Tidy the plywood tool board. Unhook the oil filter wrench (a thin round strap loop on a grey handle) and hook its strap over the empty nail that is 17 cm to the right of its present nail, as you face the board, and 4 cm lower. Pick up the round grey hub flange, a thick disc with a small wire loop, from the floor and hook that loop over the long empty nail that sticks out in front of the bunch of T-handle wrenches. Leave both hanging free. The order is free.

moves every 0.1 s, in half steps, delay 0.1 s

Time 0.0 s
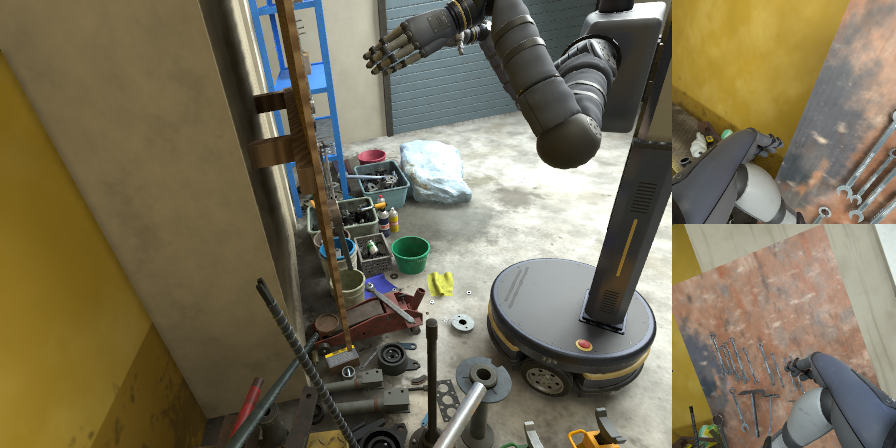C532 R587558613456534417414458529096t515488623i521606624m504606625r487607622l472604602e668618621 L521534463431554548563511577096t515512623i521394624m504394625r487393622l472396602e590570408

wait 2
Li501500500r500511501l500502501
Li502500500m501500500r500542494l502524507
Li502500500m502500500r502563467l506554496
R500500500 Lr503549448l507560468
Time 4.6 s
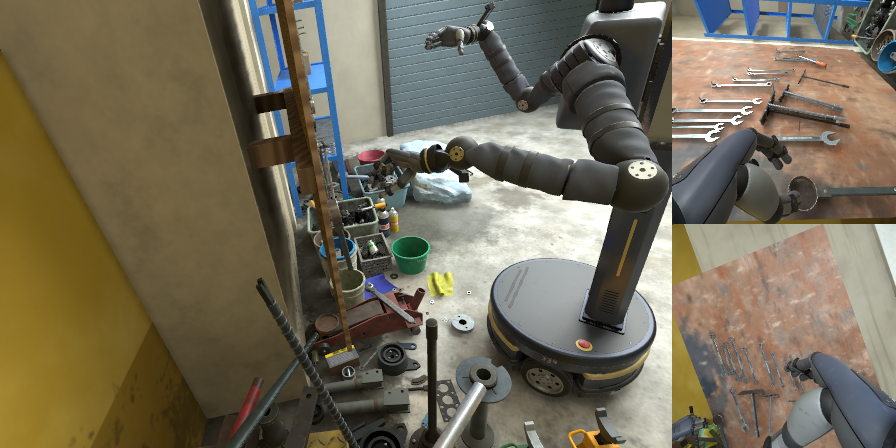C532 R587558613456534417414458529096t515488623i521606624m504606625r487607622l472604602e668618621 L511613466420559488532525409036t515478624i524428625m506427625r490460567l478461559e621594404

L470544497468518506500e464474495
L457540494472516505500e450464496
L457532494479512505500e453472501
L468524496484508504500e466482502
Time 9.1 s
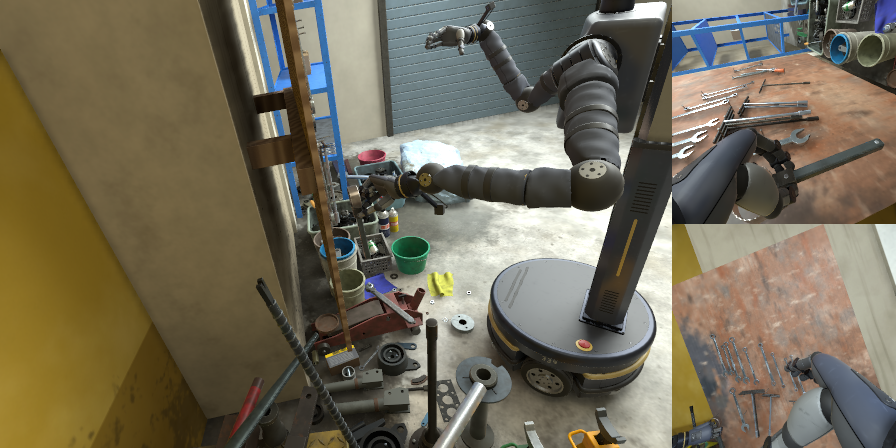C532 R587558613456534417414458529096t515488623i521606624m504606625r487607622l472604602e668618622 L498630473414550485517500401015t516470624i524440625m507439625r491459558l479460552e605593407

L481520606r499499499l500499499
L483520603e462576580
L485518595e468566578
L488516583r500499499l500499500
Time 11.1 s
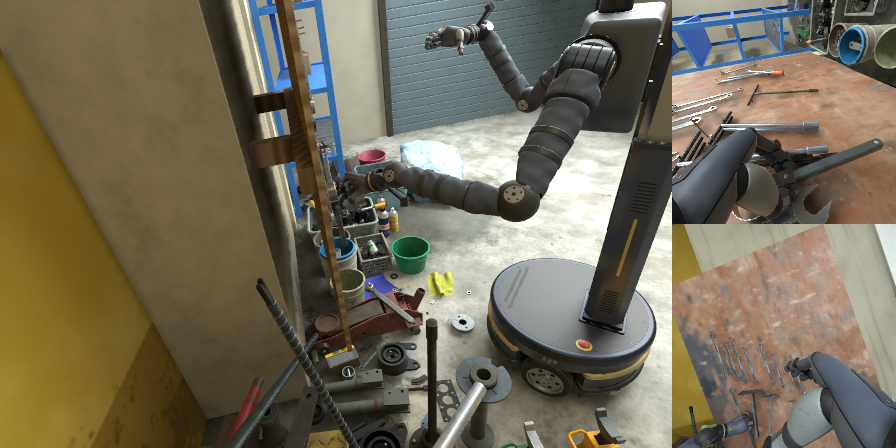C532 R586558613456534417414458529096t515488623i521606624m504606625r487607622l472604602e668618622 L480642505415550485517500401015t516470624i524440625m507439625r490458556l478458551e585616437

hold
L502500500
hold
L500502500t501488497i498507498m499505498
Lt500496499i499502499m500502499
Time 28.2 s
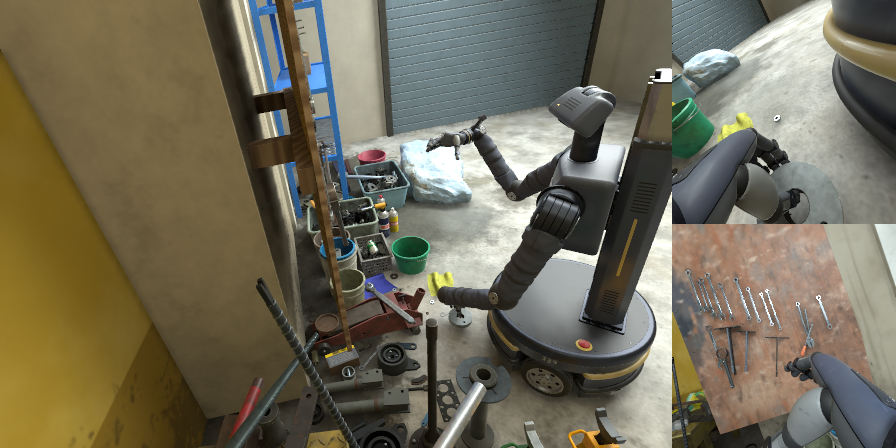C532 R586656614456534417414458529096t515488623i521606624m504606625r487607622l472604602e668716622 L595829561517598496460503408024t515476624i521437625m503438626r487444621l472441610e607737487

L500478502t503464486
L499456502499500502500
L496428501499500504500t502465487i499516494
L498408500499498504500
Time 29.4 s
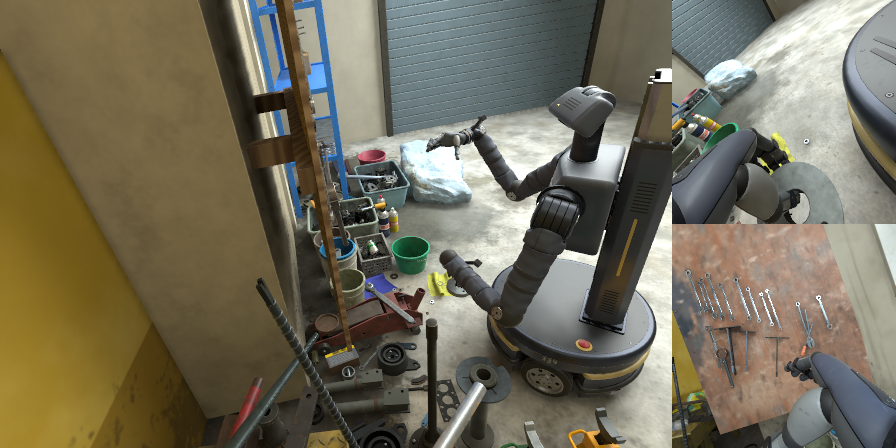C532 R586656614456534417414458529096t515488623i521606624m504606625r487607622l472604602e668716621 L592780562507600497463500407025t515477625i521437625m503438626r487445621l472441610e602735467

L457394501500492525500
L451396502500492527500e467486515
L449398501501492529500e463484517
L449398501501492529500e458480521
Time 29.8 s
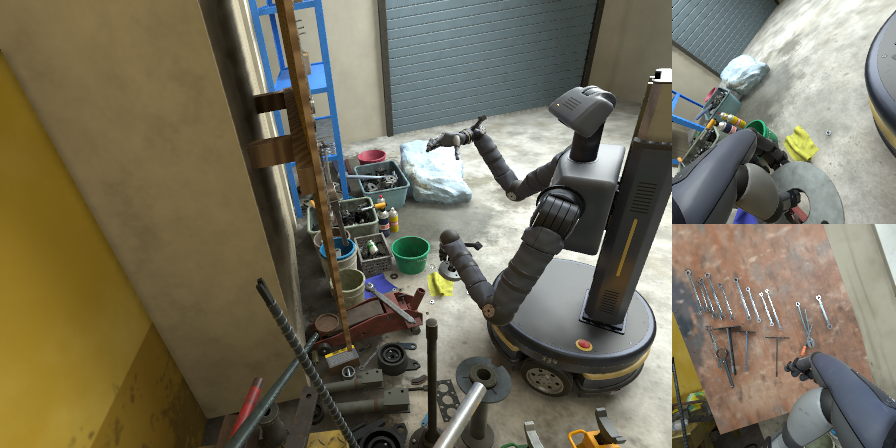C532 R586656614456534417414458529096t515488623i521606624m504606625r487607622l472604602e668716621 L582758562490599499468496405025t516477625i521436625m505437626r487445621l472441610e595732468

L448398499500492527500t500467488m500513495r500501500e452476524
L448398499500492527500e452474529
L449400501501492529500
L449400501499492529500r500499500
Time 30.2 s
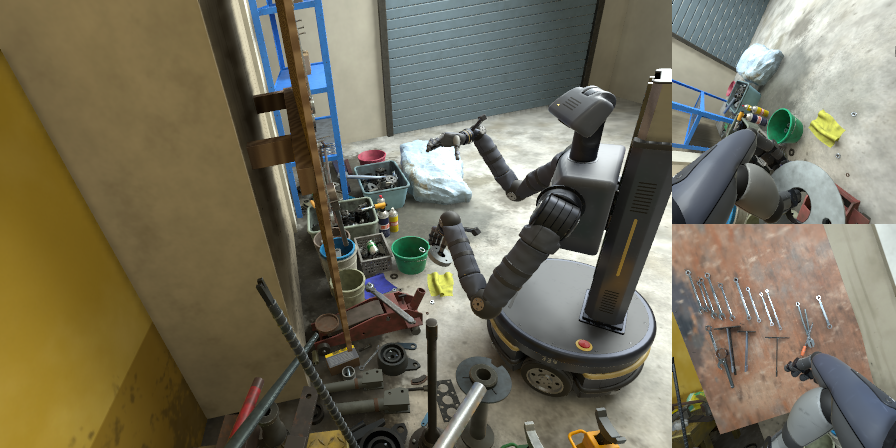C532 R586657614456534417414458529096t515488623i521606624m504606625r487607622l472604602e668716621 L570737562471596500475492403024t517476625i520436625m504438626r487445621l472441610e586727472

L449400501499492529500
L451400500501492529500
L450400498501492529500t497467488m501512495r501502499
L448400499500492527500
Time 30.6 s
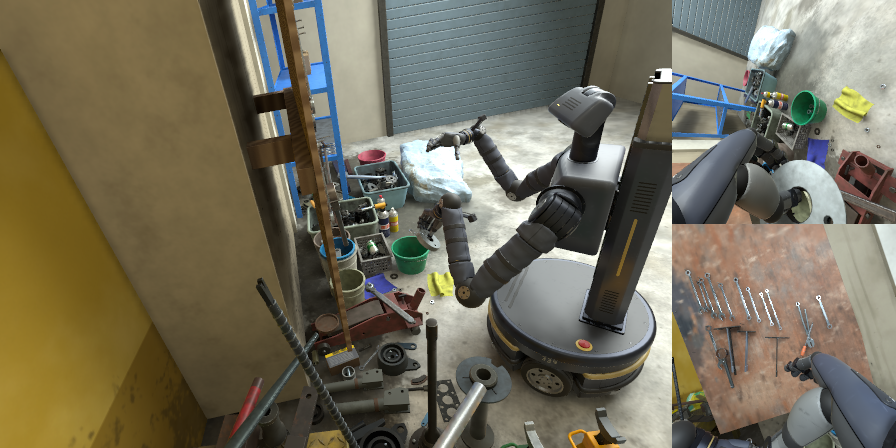C532 R586657614456534417414458529096t515488623i521606624m504606625r487607622l472604602e668716622 L558716562451587499483490402024t517476625i520436625m504438626r487444621l472441610e576720478

L449400501500492527500
L449400501501492529500
L449400501501490529500t495467488e462450530
L448402499501490529500
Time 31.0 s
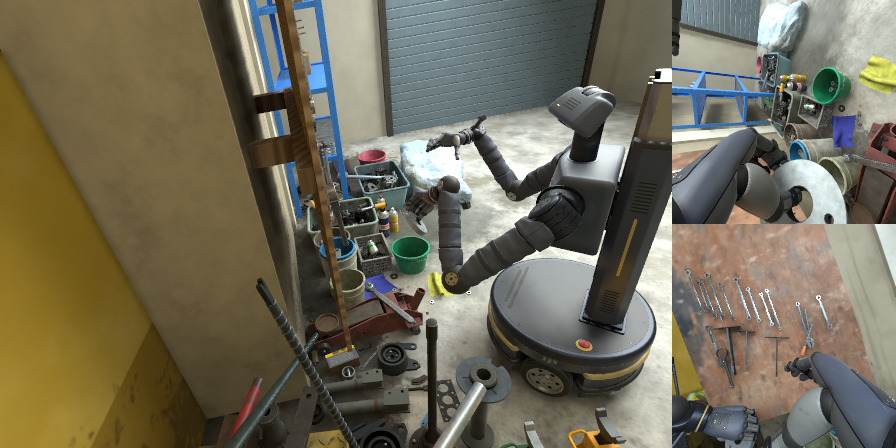C532 R586657614456534417414458529096t515488623i521606624m504606625r487607622l472604602e668716622 L546696562435576497491489401024t518476625i520436625m504438626r488446620l472441610e566709484

L451402500501492529500
L451400500501492529500
L449402501500492527500t493468487i500517494
L446402499501492529500
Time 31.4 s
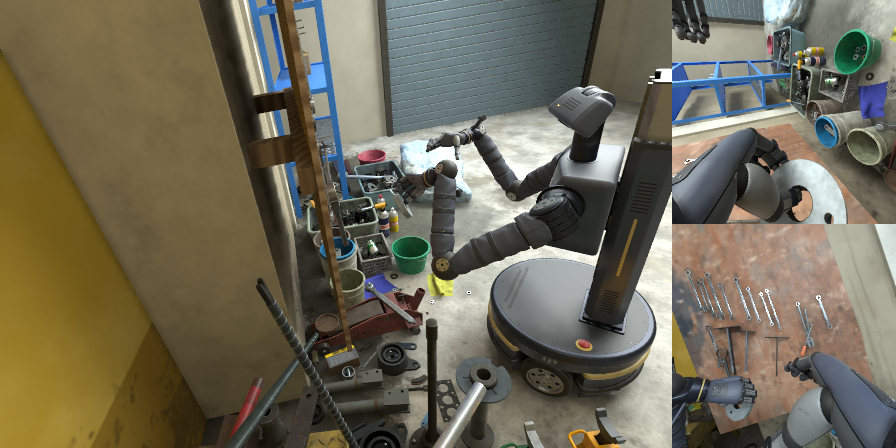C532 R586657614456534417414458529096t515488623i521606624m504606625r487607622l472604602e668716622 L534675562421561494500491400024t518476625i520436625m504438626r488446620l472441610e559697489

L448402499501492529500
L449402501501492529500
L449402501501492529500
L449404501500492527500t492468488
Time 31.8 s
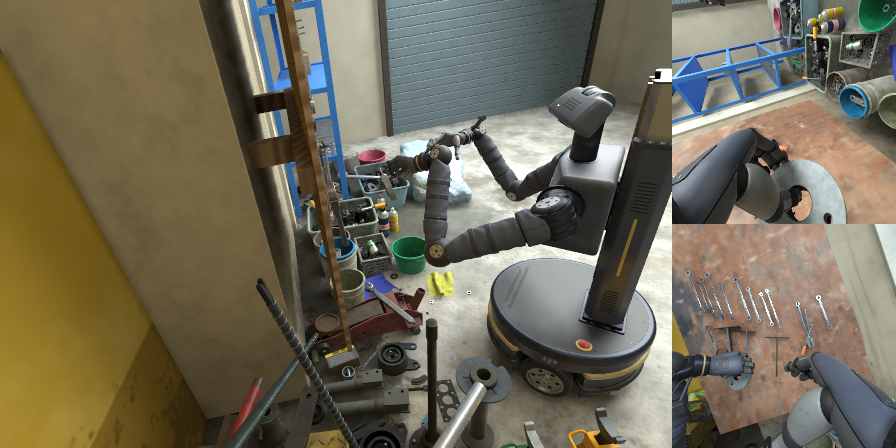C532 R586657614456534417414458529096t515488623i521606624m504606625r487607622l472604602e668716622 L522654562411544490508493401024t518476624i521436625m504438626r488446620l472441610e554686491

L448406499502492526500
L448412499502494524500
L448422497500494523500t491468487
L447432495500496518500
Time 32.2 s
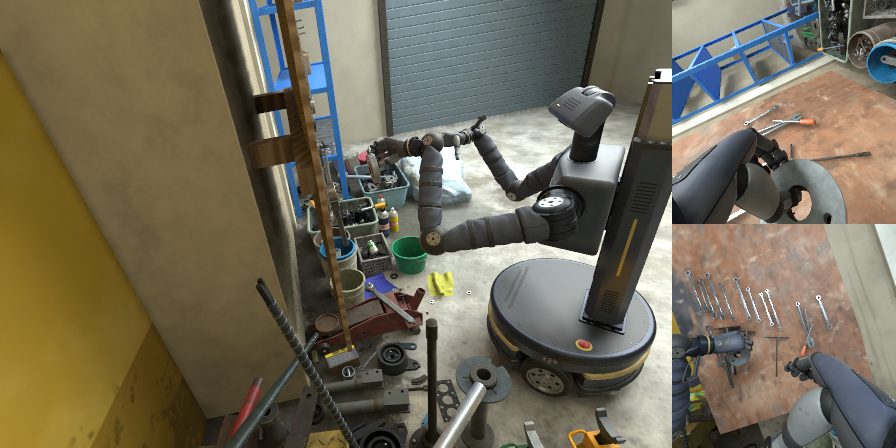C532 R586657614456534417414458529096t515488623i521606624m504606625r487607622l472604602e668716622 L510634561405528485515498401024t518476624i521436625m504438626r488446620l472441610e552675492

L447446493500498515500
L446456491499498511500
L455468493500498506500t490468487
L467476494
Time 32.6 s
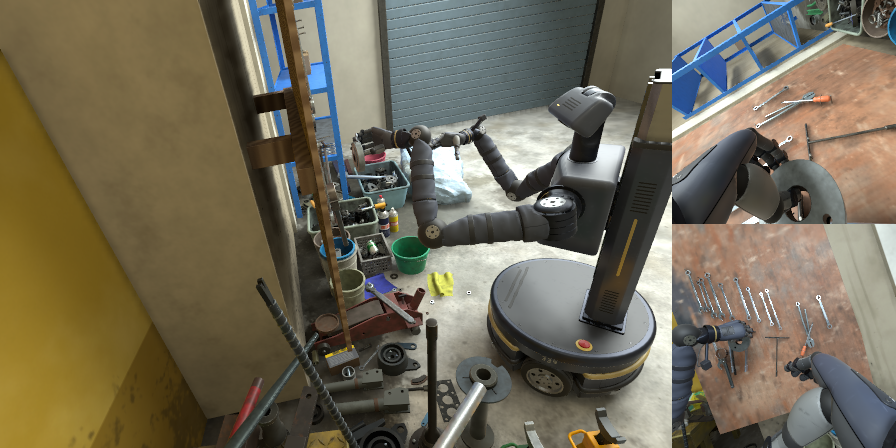C532 R586657614456534417414458529096t515488623i521606624m504606625r487607622l472604602e668716622 L498623560403517482518500402024t517476624i521436625m504438626r488446620l472441610e551669492

L484486496499500502500
hold
hold
hold
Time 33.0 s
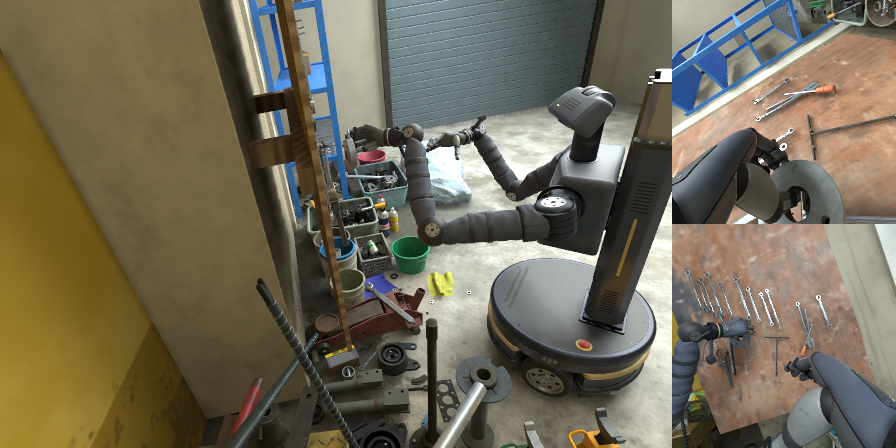C532 R586657614456534417414458529096t515488623i521606624m504606625r487607622l472604602e668716622 L493620559403516482519501402024t516476624i521436625m504438626r488445620l472441610e551667492

hold
Lt490468487r500502499
L506492499
hold
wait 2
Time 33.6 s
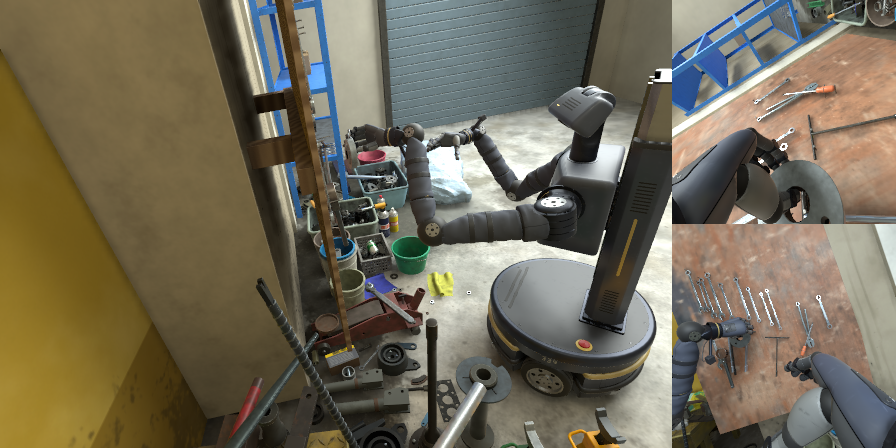C532 R586657614456534417414458529096t515488623i521606624m504606625r487607622l472604602e668716622 L494620559403516481519501402024t516476624i521436625m504438626r488445620l472441610e551667492

L489496497493502498500
L474496496491504496500t490470489i499515495
L463496493488504495500t490471489
L461498493488506495500t490472490i499514496m501512495
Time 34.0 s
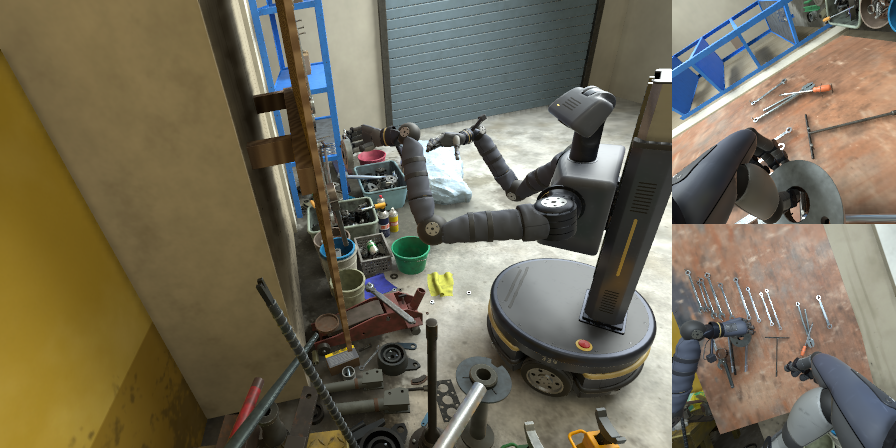C532 R586657614456534417414458529096t515488623i521606624m504606625r487607622l472604602e668716622 L490620559403517483517497402024t516476624i521436625m504438627r488445620l472441610e550666492

L466498494490506494500t490473490
L474498494493504496500
L489496497
Lt490474491i500514495m501511495
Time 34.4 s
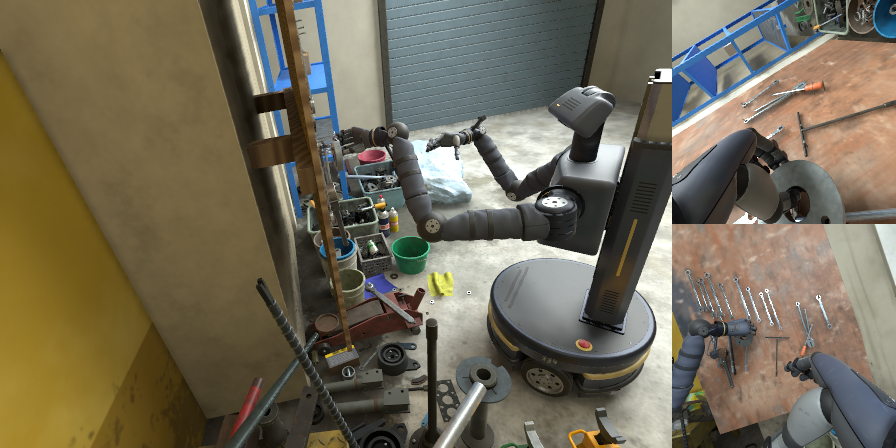C532 R586657614456534417414458529096t515488623i521606624m504606625r487607622l472604602e668716622 L482621557403520485514491401024t516476624i521435626m504437627r488445620l472441610e550663491

hold
L502494500
Li499512496r500501500
hold
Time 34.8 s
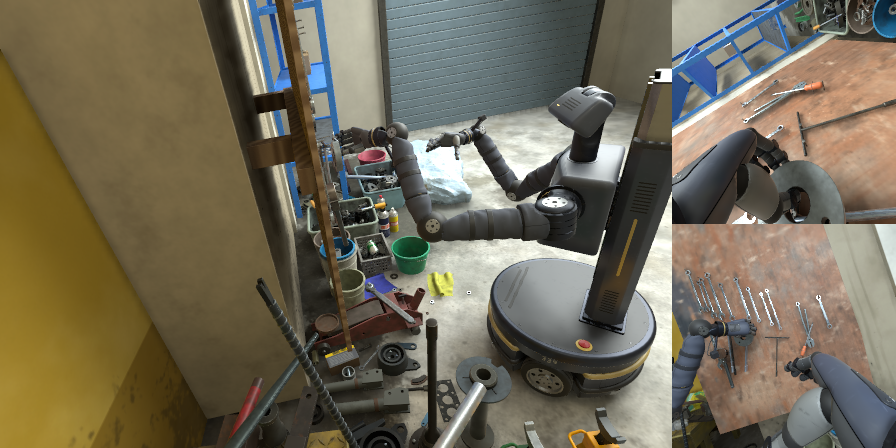C532 R586657614456534417414458529096t515488623i521606624m504606625r487607622l472604602e668716622 L482621557403520485514491401025t516476624i521436625m504438626r488445620l472441610e550663491

L496496499
L487496499
L483498498
L485496498
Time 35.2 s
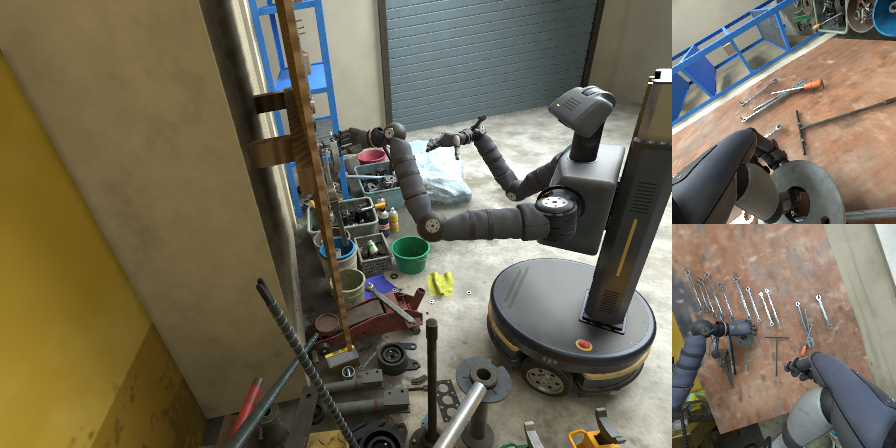C532 R586657614456534417414458529096t515488623i521606624m504606625r487607622l472604602e668716622 L480621557403520485514491401025t516476624i521436625m504437626r488445621l472441610e550663491

L487498497
L489498497
L495504497
L500506498t490475491i500513496r500502499
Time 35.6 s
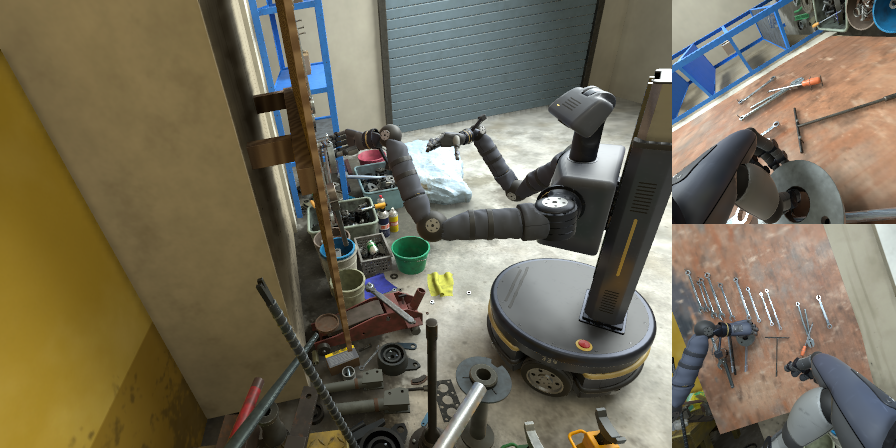C532 R586657614456534417414458529096t515488623i521606624m504606625r487607622l472604602e668716622 L477622557403520485514491401025t516476624i521436625m504437626r488445621l472441610e550663491

hold
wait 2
L502498500t494487497i500506498m501506498r500501500
Lt501500500i499500500m500501500r501500500
Lt500501500i500498500m500498500r500498500l500498500
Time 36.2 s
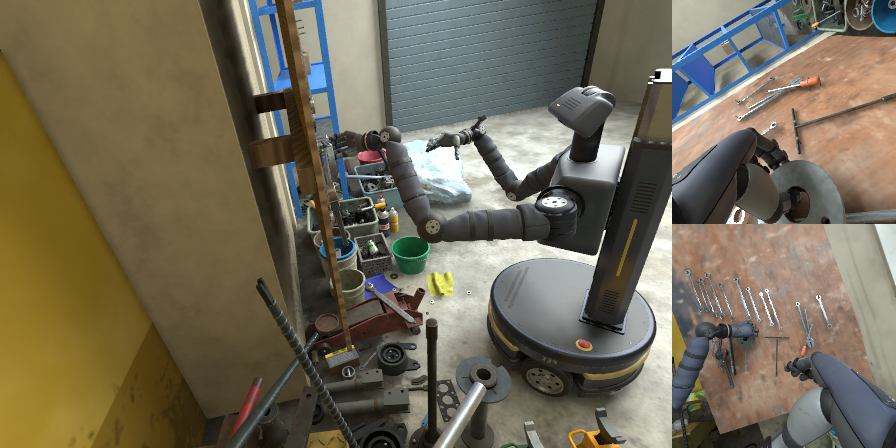C532 R586657614456534417414458529096t515488623i521606624m504606625r487607622l472604602e668716622 L477623557403520485514491401025t516476624i521436625m504437626r487445620l472441610e550664491

Lt499502500i500497500m500497500r500497500l500497500
Lt498503500i500497500m500496500r499496500l500495500
Lt498506499i500493500m500490499r500488501l501491500
Lt498506499r500488501l501488500
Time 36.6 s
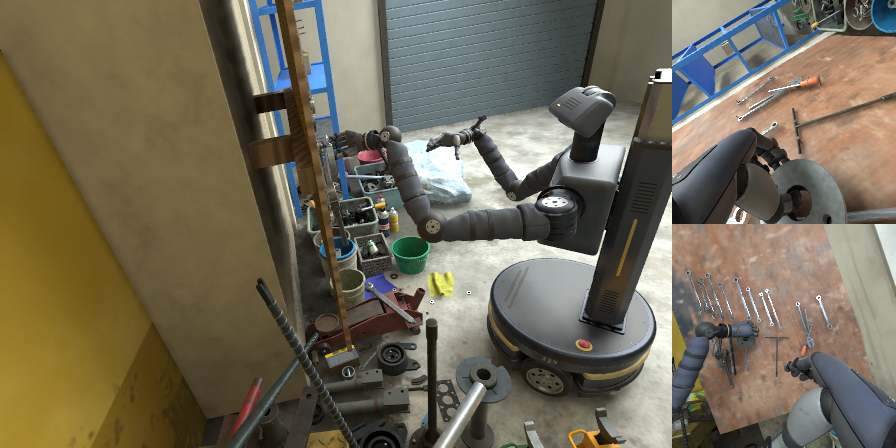C532 R587656614456534417414458529096t515488623i521606624m504606625r487607622l472604602e668716622 L477622557403519485514490401031t517479625i521432625m504434627r488442621l472438610e550663491

Lt498504500r500489501l501490500
Lt497502500r500492500l500492499
Lt497500500
L508500500r500497500
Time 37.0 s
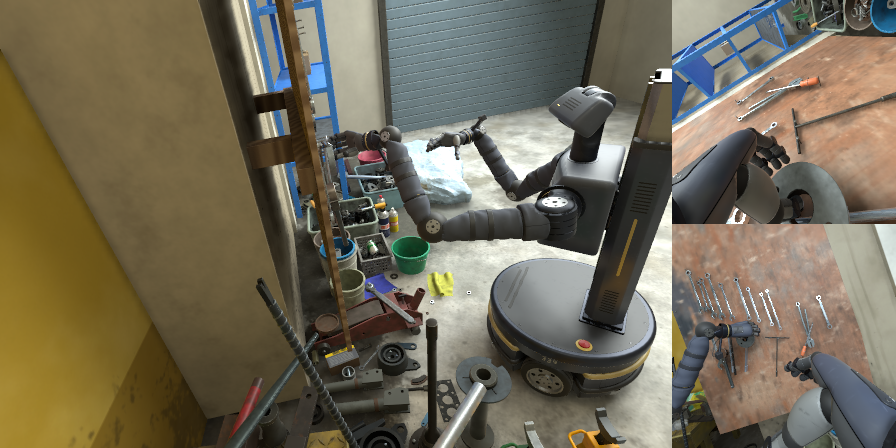C532 R587657614456534417414458529096t515488623i521606624m504606625r487607622l472604602e668716622 L477623557403519485514490401044t516484624i521426626m504425626r487428622l473425610e550663491

L523498502t498499500
L541498506
L554498509t499499501
L567494512t501497501m500501500
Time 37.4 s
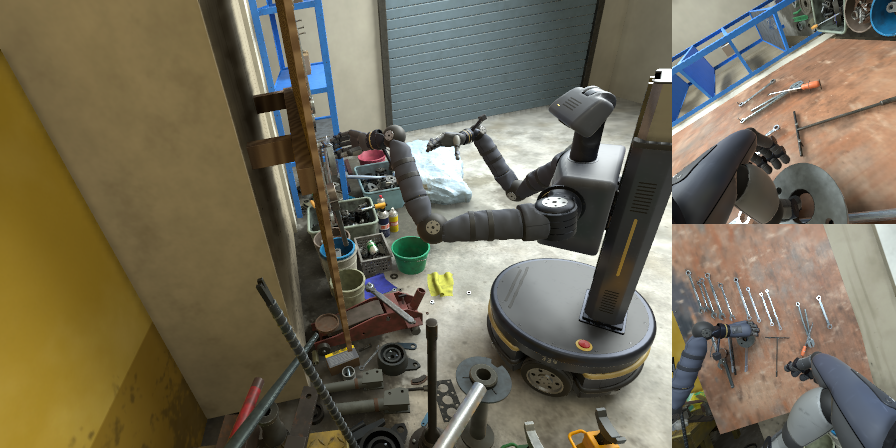C532 R587656614456534417414458529096t515488623i521606624m504606625r487607622l472604602e668716622 L481622557403519485514490401043t514484624i521426626m504425626r487425622l473423609e550664491

L582490515t501497500
L588486515
L582488515
L565490511
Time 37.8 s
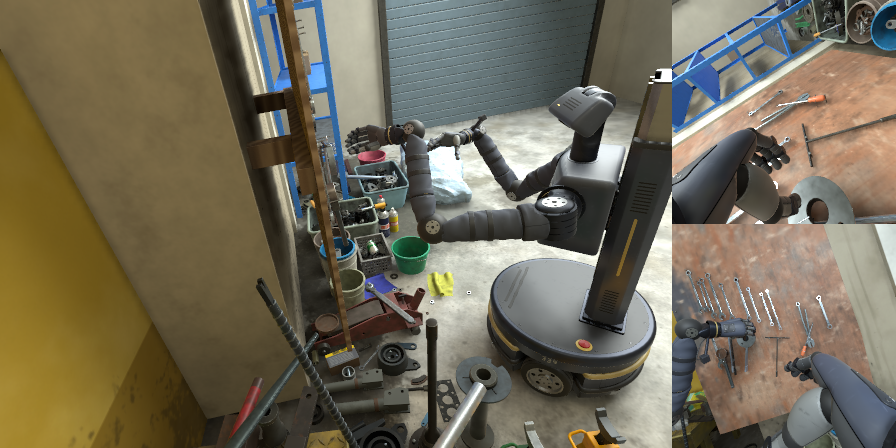C532 R587656614456534417414458529096t515488623i521606624m504606625r487607622l472604602e668716622 L498621560403519485513490401040t514481625i521426626m504426626r487425622l473423609e550665492

L545492507
L526494504
L511498501
hold
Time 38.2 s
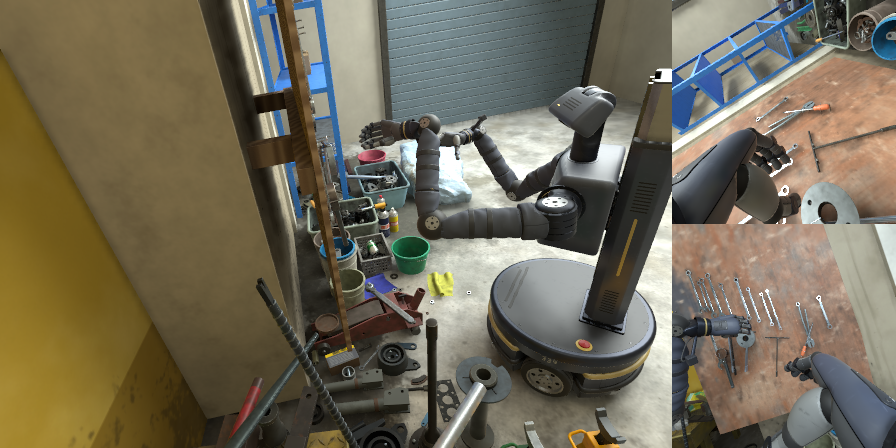C532 R587656614456534417414458529096t515488623i521606624m504606625r487607622l472604602e668716622 L508619562403519485514490401040t514480624i521426626m504426626r487425622l473423609e551664495

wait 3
L498500500
hold
hold
L500500500
